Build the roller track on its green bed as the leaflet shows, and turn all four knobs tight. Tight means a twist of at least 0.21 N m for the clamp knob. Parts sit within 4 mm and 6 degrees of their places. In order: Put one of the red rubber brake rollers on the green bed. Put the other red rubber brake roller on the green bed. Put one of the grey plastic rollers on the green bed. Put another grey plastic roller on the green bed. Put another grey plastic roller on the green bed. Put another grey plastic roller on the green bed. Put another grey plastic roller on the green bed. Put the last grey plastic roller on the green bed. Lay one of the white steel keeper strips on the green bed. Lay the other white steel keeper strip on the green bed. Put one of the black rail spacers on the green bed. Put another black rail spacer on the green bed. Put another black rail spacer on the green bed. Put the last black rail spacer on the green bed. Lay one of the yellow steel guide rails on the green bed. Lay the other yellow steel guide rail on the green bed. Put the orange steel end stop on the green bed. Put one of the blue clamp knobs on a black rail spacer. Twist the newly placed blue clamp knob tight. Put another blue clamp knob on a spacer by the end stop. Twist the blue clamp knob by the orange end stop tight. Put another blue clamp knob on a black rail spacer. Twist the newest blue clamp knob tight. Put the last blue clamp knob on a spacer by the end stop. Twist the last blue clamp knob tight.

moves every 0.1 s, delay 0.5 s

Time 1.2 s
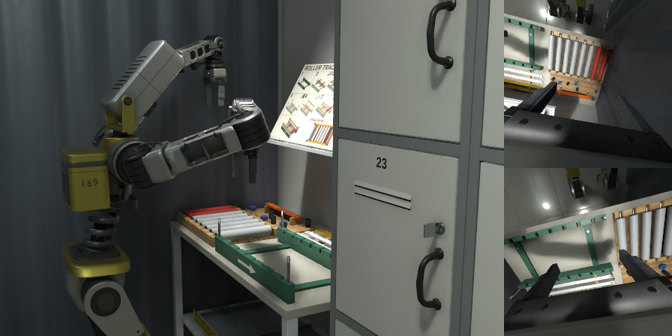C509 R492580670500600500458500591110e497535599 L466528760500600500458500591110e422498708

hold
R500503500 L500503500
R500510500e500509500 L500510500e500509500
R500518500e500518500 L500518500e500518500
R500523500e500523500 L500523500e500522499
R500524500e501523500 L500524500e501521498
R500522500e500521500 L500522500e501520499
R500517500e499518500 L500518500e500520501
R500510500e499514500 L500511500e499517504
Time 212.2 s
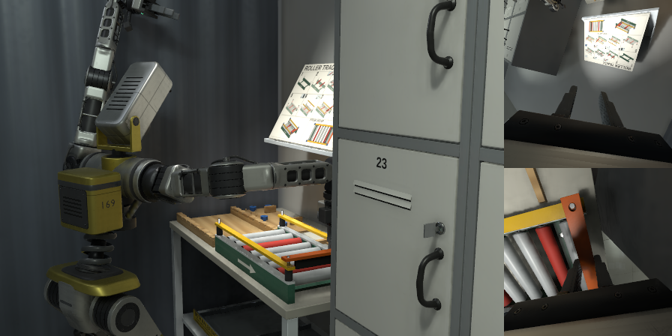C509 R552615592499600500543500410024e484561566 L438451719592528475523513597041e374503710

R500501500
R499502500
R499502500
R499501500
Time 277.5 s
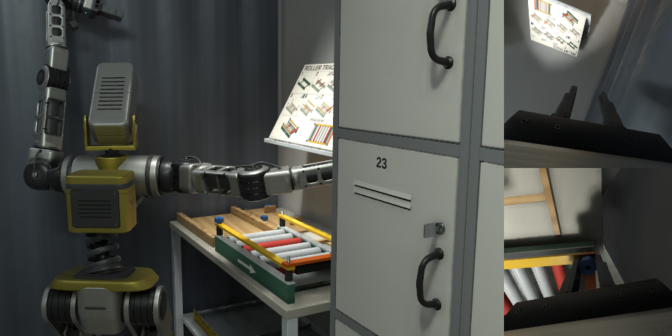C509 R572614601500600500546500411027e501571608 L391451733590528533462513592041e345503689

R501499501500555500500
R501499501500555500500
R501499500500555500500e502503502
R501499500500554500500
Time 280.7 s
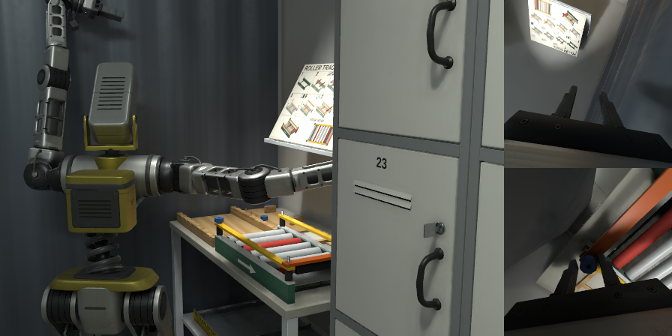C509 R572613601500600500400500496038e501573608 L391451733590528533462513592041e345503689

R500500500500445500500
R500500500500446500500
R500500500500446500500
R500500500500445500500
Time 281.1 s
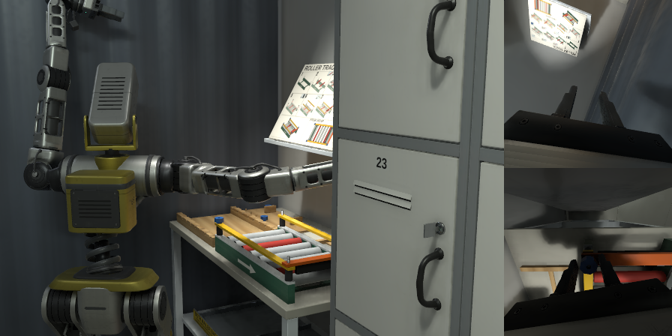C509 R572613601500600500428500431038e501572608 L391451733590528533462513592041e345503689

R500500500500445500500e500501500
R500500500500446500500 Le502499498
R500500501500446500500
R500500500500445500500
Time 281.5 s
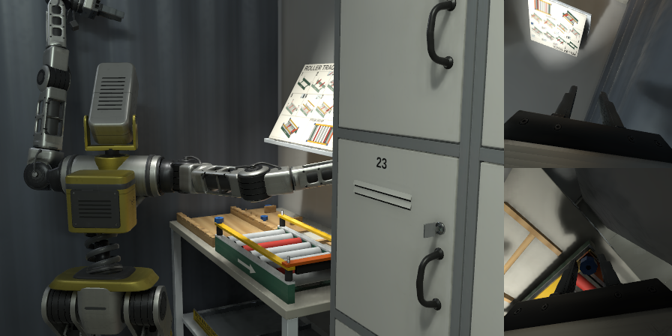C509 R572613601500600500512500401038e501571608 L391451733590528533462513592041e345503689

R500500500500445500500
R500500500500446500500e500501500
R500500500500446500500
R500500500500445500500
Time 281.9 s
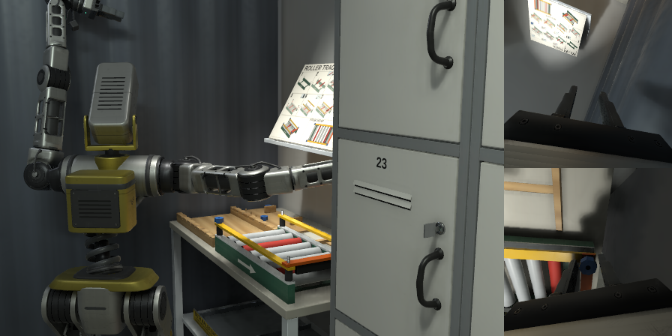C509 R572613601500600500575500433038e501571608 L391451733590528533462513592041e345503689

R500499499500445500500
R500500500500448501500
R500500500500461501500
R500500500500477500500e500503500
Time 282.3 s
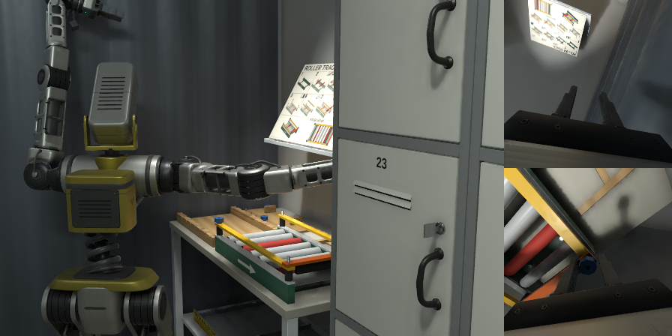C509 R572614601500600500600500510038e501570608 L391451733590528533462513592041e345503689

R500500500500489500500
hold
hold
R500500500500501500481
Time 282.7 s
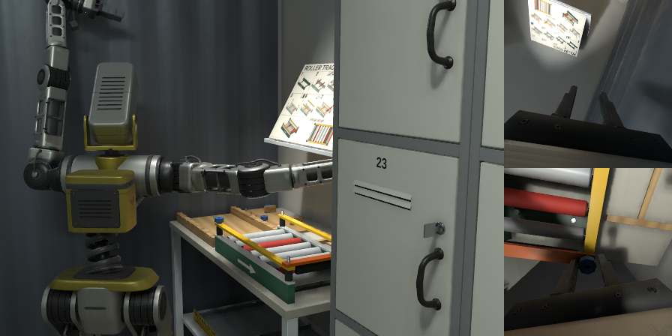C509 R572613601500600500564500577038e501569608 L391451733590528533462513592041e345503689

hold
hold
hold
R500500501500503500500
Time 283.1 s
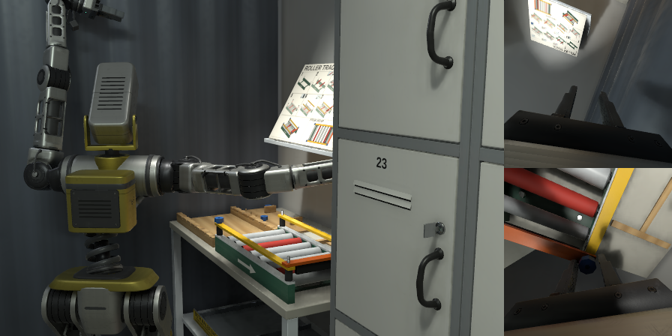C509 R572613601500600500551500586038e501570608 L391451733590528533462513592041e345503689

R500500501500523499500
R500500501500544499500
R500500501500553500500
R500500501500554500500e501503500
R500500501500554500500 Le501500499
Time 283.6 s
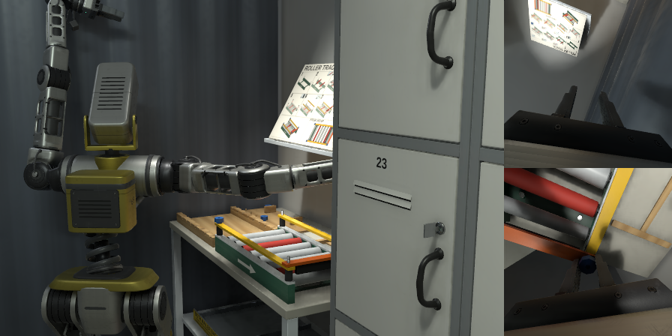C509 R572613601499600500552500585027e501570608 L391451733590528533462513592041e345503689

R500500501500555500500
R501500501500555500500
R501500501500554500500
R501500501500554499500
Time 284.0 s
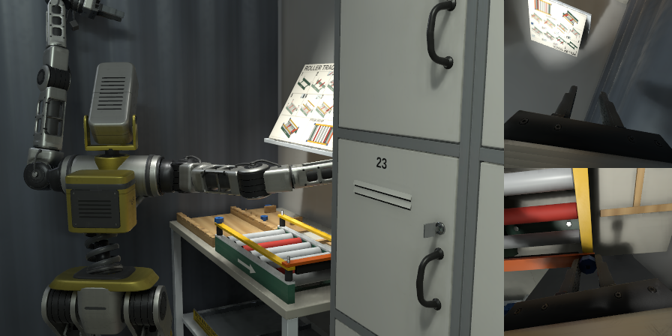C509 R572613601500600500593500537027e501570608 L391451733590528533462513592041e346503688

R501500501500555499500e500503499
R501500501500555500500
R501499501500555500500
R501499501500554500500
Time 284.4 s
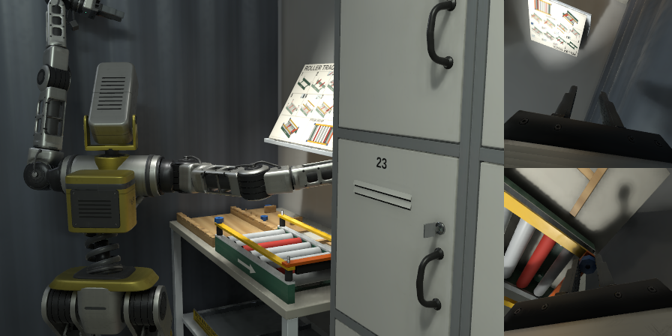C509 R572614601499600500590500457027e501570608 L391451733590528533462513592041e345503689

R501499501500554500500e501503501
R501499500500555500500
R501499500499555500500
R501499500499554500500
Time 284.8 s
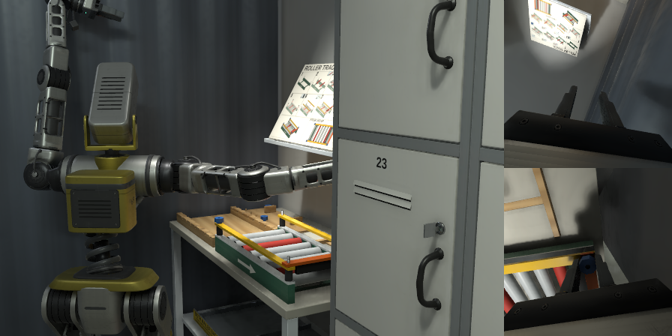C509 R571614601500600500529500404027e501571608 L391451733590528533462513592041e345503689

R501499500500554500500e501503501
R501499500500555500500
R501499500499555500500
R501499500500555500500
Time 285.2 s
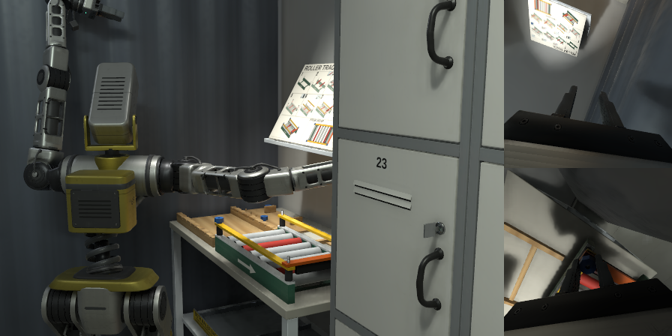C509 R571614601500600500459500409027e501572608 L391451733590528533462513592041e345503689

R501499500500555500500
R501499500500554500500e502504502
R500499500500554500500
R500499500500555500500
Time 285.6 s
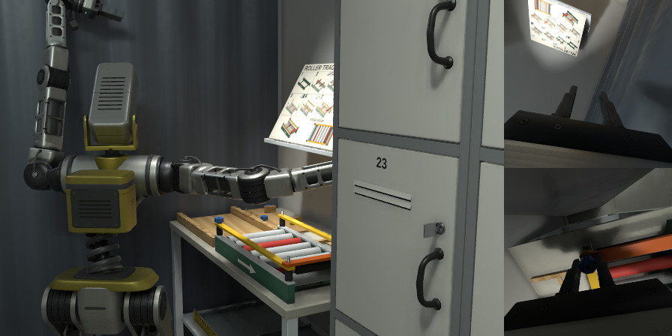C509 R572614601500600500402500478027e501573608 L391451733590528533462513592041e345503689

R500499500500552500500
R500499500500539500500
R500499500500524500500
R500499500500511500500
